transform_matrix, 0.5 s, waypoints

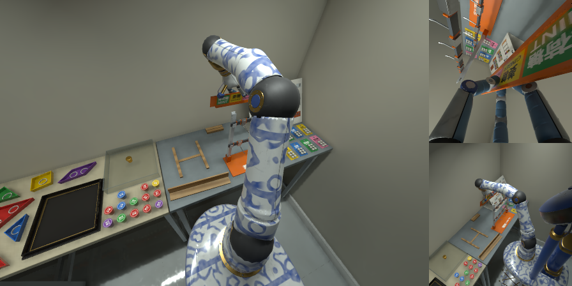R 559 -237 366, 7 -59 -80, 100 -2 10, 0, tips 0 -9 146, 6 5 145, -6 5 146. Base. Head -22 48. Camera 13 121 738, 62 -25 -74, -38 -93 0
matrix: 0.070 0.995 0.067 0.559 0.807 -0.016 -0.591 -0.237 -0.587 0.096 -0.804 0.366; gripper: 0.000; thumb: 0.000 -0.009 0.146; index: 0.006 0.005 0.145; middle: -0.006 0.005 0.146
base: 0.000 0.000 0.000
head: -0.384 0.839

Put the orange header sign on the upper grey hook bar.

matrix: 0.041 0.997 0.060 0.475 0.777 0.006 -0.629 -0.284 -0.628 0.072 -0.775 0.426; thumb: 0.000 0.001 0.141; index: -0.004 -0.002 0.138; middle: 0.006 -0.003 0.138
head: -0.378 0.838
